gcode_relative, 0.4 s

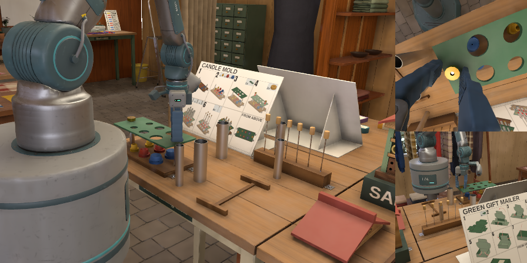R 371 294 116, 0 0 -100, 23 97 -1, 40. Base. Camera 60 -791 522, 31 89 -33, 95 -32 3

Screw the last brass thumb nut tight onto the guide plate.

G91 G1 X-14.3 Y-4.5 Z0.1 A0.0 B0.0 C50.4 S39.8
